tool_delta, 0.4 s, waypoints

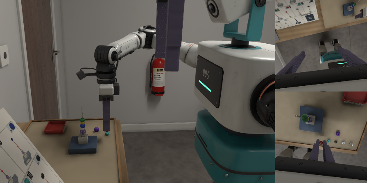R -103 390 830, 0 100 0, -12 0 99, 14. L 58 83 505, 0 100 0, -5 0 100, 128. Base. Camera 453, 1 29 96, 100 -2 0

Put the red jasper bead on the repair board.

R499500539500500500515 L500500500 B500500500
